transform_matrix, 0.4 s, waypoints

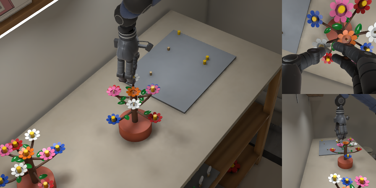R 821 21 241, -1 -1 -100, -6 100 -1, 14, tips 0 -18 176, 15 18 178, -15 17 178. Base. Camera 306 1153 1390, 27 -65 -71, -93 -36 -3
matrix: -0.998 -0.056 -0.006 0.821 -0.056 0.998 -0.005 0.021 0.006 -0.005 -1.000 0.241; gripper: 0.014; thumb: 0.000 -0.018 0.176; index: 0.015 0.018 0.178; middle: -0.015 0.017 0.178
base: 0.000 0.000 0.000

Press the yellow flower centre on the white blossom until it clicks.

matrix: -0.998 -0.056 -0.007 0.820 -0.056 0.998 -0.004 0.023 0.007 -0.004 -1.000 0.228; thumb: 0.000 -0.019 0.177
